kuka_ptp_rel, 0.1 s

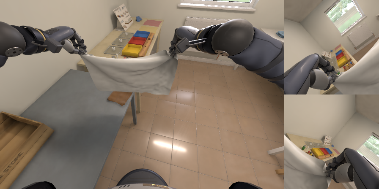R joints 84 51 -63 126 47 -72 56, 554 -127 471, 45 14 -88, 84 27 47, 0, tips 15 40 125, 23 51 126, 3 50 126, -12 47 122, -27 49 109. L joints 78 71 -56 125 59 -59 43, 551 243 472, 45 -13 -88, -85 24 -47, 0, tips 15 -44 122, 22 -54 125, 4 -55 124, -13 -51 122, -28 -53 110. Torso joints 797. Base. Head 0 50. Camera 129 0 704, 64 0 -77, 0 -100 0

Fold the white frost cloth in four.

R: PTP_REL {A1 -0.10, A2 0.03, A3 -0.03, A4 -0.23, A5 0.01, A6 0.23, A7 -0.15}
L: PTP_REL {A1 0.00, A2 -0.27, A3 -0.08, A4 -0.22, A5 -0.11, A6 -0.07, A7 -0.04}
L: GRIP(0.5)
SET_base({forward -5.3, left -0.1, turn_left 3.28})
